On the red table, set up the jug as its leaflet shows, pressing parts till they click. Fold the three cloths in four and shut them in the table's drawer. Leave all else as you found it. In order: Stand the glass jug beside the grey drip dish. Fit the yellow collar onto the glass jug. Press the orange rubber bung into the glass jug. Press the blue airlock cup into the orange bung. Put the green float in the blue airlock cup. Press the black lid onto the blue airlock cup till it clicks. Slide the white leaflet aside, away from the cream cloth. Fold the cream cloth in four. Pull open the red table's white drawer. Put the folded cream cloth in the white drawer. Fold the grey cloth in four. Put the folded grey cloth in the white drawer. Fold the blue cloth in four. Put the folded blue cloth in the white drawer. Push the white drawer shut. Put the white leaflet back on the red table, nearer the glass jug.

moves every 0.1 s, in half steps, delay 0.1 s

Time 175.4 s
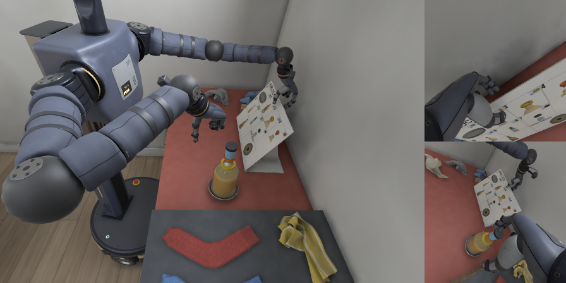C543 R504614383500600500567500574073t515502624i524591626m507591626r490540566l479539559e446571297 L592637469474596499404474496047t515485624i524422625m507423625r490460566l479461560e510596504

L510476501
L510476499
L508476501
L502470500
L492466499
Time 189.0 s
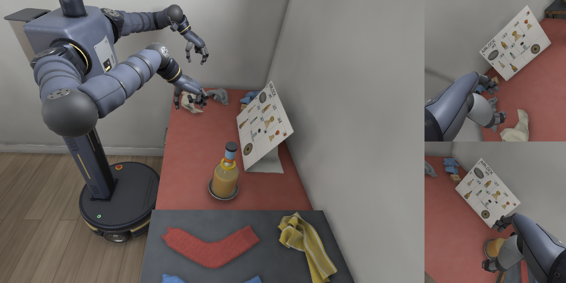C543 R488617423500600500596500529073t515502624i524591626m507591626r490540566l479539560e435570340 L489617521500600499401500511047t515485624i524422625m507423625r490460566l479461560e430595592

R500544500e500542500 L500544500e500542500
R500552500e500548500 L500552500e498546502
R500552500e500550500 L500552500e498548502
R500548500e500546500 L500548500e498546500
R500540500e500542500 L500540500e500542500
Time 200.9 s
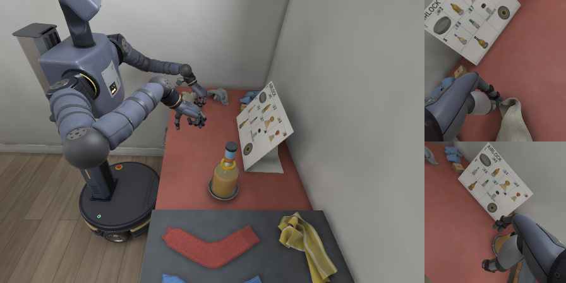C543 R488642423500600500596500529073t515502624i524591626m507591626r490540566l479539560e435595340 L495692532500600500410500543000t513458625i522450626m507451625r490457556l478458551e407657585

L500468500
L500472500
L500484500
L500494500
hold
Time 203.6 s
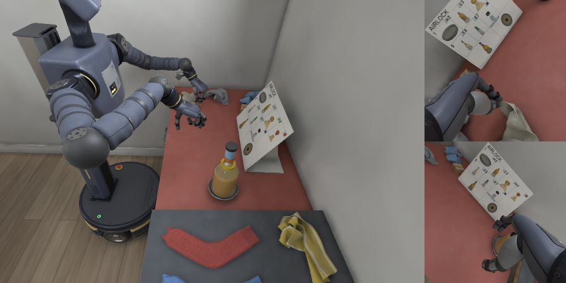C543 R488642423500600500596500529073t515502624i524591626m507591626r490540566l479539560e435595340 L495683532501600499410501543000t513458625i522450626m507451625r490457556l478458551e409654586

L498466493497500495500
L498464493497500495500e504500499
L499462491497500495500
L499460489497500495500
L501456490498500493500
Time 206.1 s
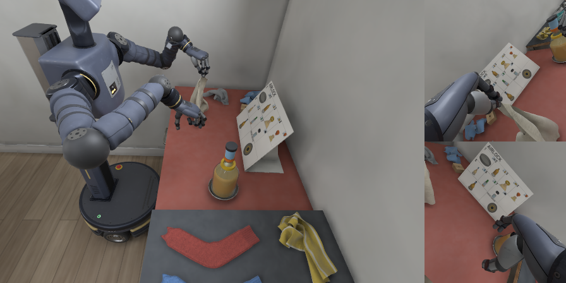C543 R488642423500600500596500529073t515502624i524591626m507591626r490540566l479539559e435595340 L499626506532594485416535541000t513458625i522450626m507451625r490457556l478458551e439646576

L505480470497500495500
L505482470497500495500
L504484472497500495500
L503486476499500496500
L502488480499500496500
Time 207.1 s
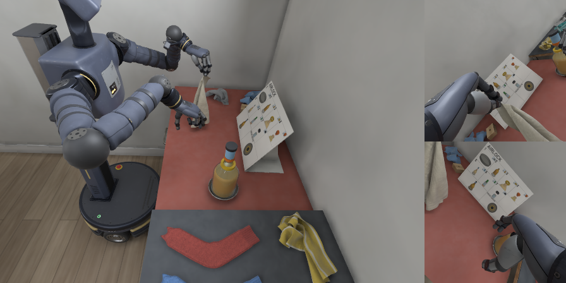C543 R488642423500600500596500529073t515502624i524591626m507591626r490540566l479539560e435595340 L501619495538591482418542539000t513458625i522450626m507451625r490457556l478458551e449644567

hold
hold
hold
hold
hold
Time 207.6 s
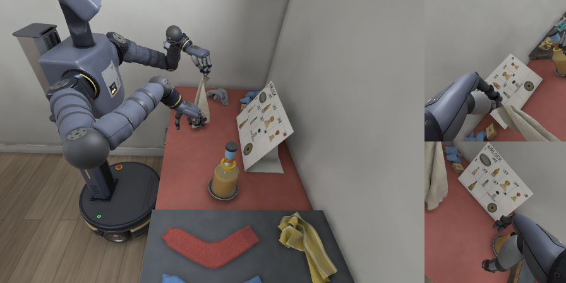C543 R488642423500600500596500529073t515502624i524591626m507591626r490540566l479539560e435595340 L501620495538591482418542540000t513458625i522450626m507451625r490457556l478458551e449644567

hold
hold
hold
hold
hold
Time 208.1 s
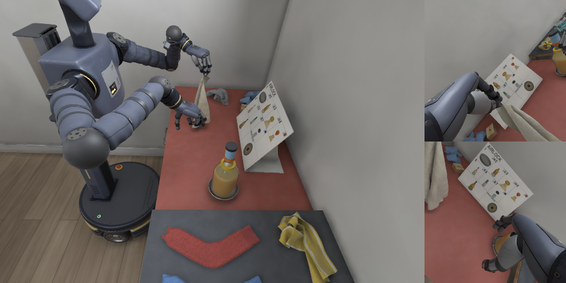C543 R488642423500600500596500529073t515502624i524591626m507591626r490540566l479539560e435595340 L501620495538591482418542540000t513458625i522450626m507451625r490457556l478458551e449644567

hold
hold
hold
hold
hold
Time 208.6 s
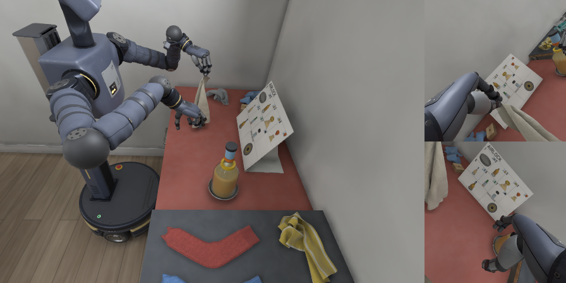C543 R488642423500600500596500529073t515502624i524591626m507591626r490540566l479539559e435595340 L501620495538591482418542540000t513458625i522450626m507451625r490457556l478458551e449644567

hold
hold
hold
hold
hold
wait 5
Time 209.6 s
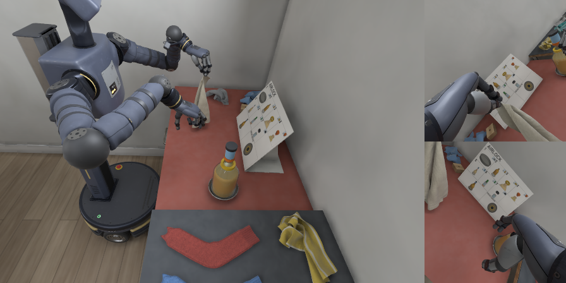C543 R488642423500600500596500529073t515502624i524591626m507591626r490540566l479539559e435595340 L501620495538591482418542540000t513458625i522450626m507451625r490457556l478458551e449644567

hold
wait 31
R500492500e500492500 L500492500e501496498
R500478500e500478500 L500478500e501482498
R500462500e500464500 L500462500e501464498
R498450499e500456500 L498450499e502454499
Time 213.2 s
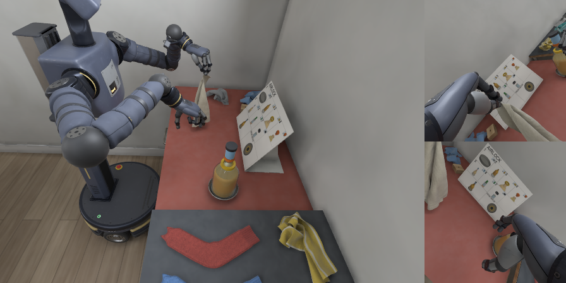C543 R488640423500600500596500529073t515502624i524591626m507591626r490540566l479539560e435592340 L501617495538591482418542540000t513458625i522450626m507451625r490457556l478458551e449642567

R498446499e500452500 L498446499e504450499
R500448500e500454500 L500448500e504452499
R502456501e500456500 L500454500e500456500
R500458500e500456500 L500456500e499458502
R500460500e500458500 L499460502e498460501
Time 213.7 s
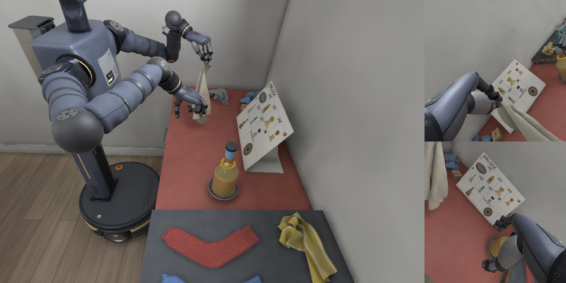C543 R488626423500600500596500529073t515502624i524591626m507591626r490540566l479539560e435580340 L501604494538591482418542540000t513458625i522450626m507451625r490457556l478458551e450629566

R498466499e500462500 L499468502e493466504
R500482500e500474500 L500482500e493478504
R500496500
hold
hold
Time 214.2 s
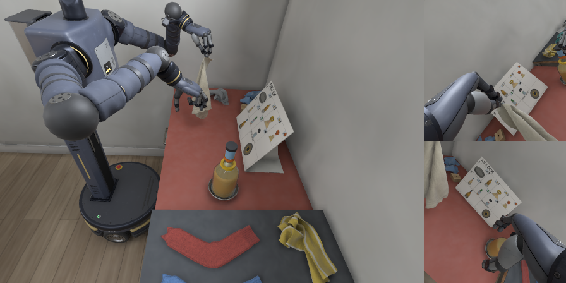C543 R488619423500600500596500529073t515502624i524591626m507591626r490540566l479539560e435572340 L501597495538591482418542540000t513458625i522450626m507451625r490457556l478458551e449622567

hold
hold
R500512506510504501500t500507501i499495500m500494500 L501498498496490505500
R500526513520508502500t500514501i499489500m500488500 L501498496495478509500
R500534513527510502500t500512500i500489500m500488500 L502500494497474511500
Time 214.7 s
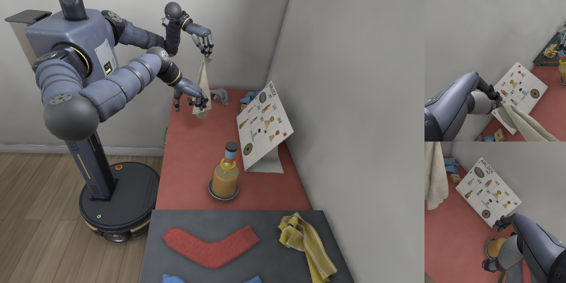C543 R488620424500600503596499528071t515504624i524590626m507589626r490540566l479539559e435573339 L501597495537591482417541537000t513458625i522450626m507451625r490457556l478458551e450621566

R501532511527510502500t500509500i500490500m500495500 L502498494498474512500
R498532512527512502500t500502500i500495500m500495500 L503498497496474511500i497516493e524472482
R498532514527512502500t500502500i500496500 L503498497497474511500e523462494
R500532515525510501500m500498499 L501498498497474511500e522456496
R500532513525510501500t501512498i500493499m499494498r500500498l500500498 L501498498497474510500e521458494
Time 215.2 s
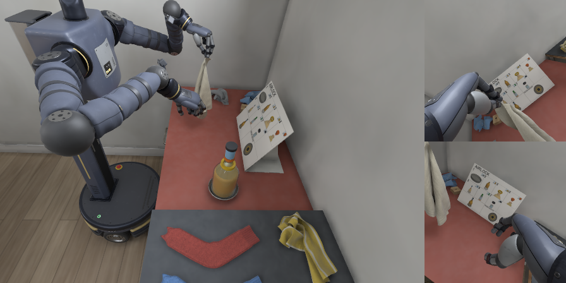C543 R488629428499596527598496517045t515516625i524576626m507576626r490540566l479539560e431581336 L502597493531594487406532514000t513458625i522450625m507451625r490457556l478458551e457615561

R500534513527510502500t500504499i500498499m500498499r499500500l501500500 L503500497497474511500e519458493
R500534513527510502500t500499500i500501500m500501501r500500501 L504498495496474511500e519458491
R500534513525510501500r500500501l500500501 L504498495496474511500e518456489
R500534513525512501500 L503498497497474511500e515448498
R500534515527512502500i500501500 L503498497497474511500e511434505
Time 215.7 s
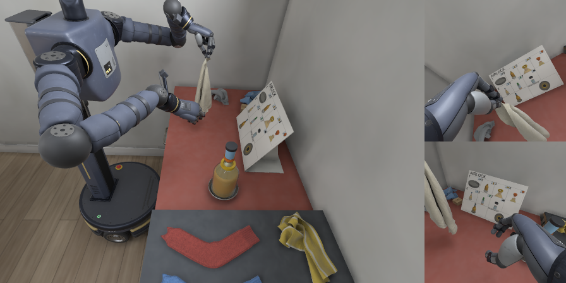C543 R488638433501587549600495507040t515520624i524574625m506575625r490540566l479539559e428589335 L502597493523597491403522489000t513458625i523450625m507451625r490457556l478458551e462604559

R498534514527510502500 L502498499497474511500e506424506
R498532512525510501500 L501498496497474511500e504426507
R500534513525510501500 L501500498497474511500e504434501
R500534515527510502500 L502498499497474511500e502436494
R499534516527512502500 L505498497497474511500e502444492
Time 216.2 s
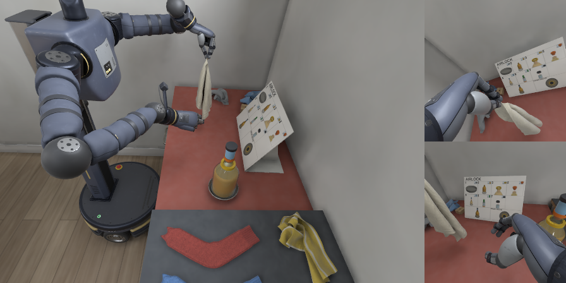C543 R488647437506573568600496496041t515519624i524575625m506575626r490540566l478539560e426598334 L503597492515599493407511464000t513458625i523450625m507451625r490457556l478458551e464585560

R500534515526512504500 L503498497495474511500e502450488
R498530514523510501500 L503496497495474511500e500448487
R497522510515506500500 L501500498497474511500e500454485
L501498498497474511500e499454483
L503500497497474511500e499460483
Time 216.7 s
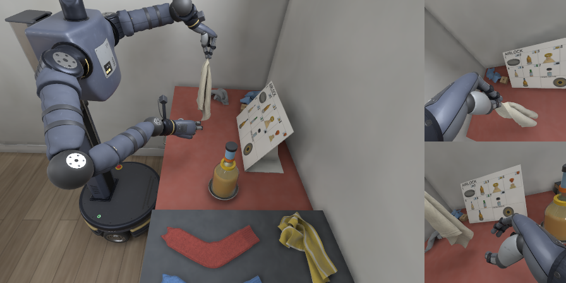C543 R488654441511558581599500487041t515519624i524575625m506575626r490540566l478539560e423610336 L503597491506599491418500442000t513458625i523450625m507451625r490457556l478458551e464571557

L503500497497476511500e500466481
L503498497497476511500e500468481
L502498499497474511500e500470481
L502498499497474510500e500472481
L502500499497474510500e499476483
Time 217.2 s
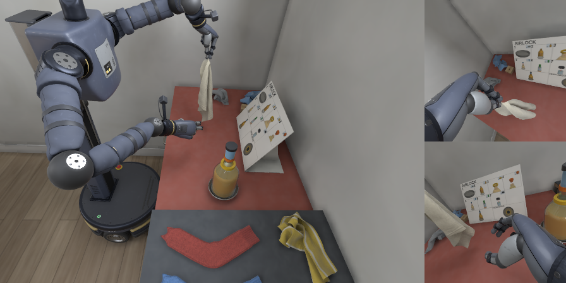C543 R488654441511557581599500487041t515519624i524575625m506575626r490540566l478539560e423610336 L504597490498599489435490425000t513458625i523450625m507452625r490457556l478458551e464562552

L502500499497474511500e500478481
L502500499497476511500e499478483
L501500498498486508500
hold
hold
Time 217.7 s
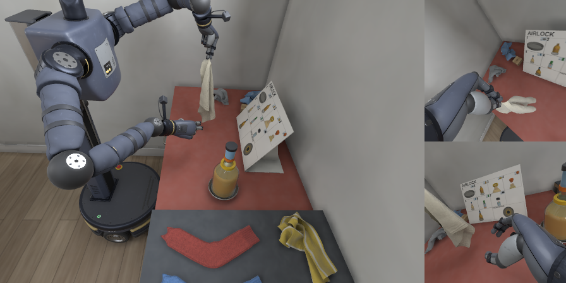C543 R488654441511557581599500487041t515519624i524575625m506575626r490540566l478539560e423610336 L504597490492598485454483413000t513458625i523450625m507452625r490457556l478458551e464556548

hold
hold
hold
hold
hold
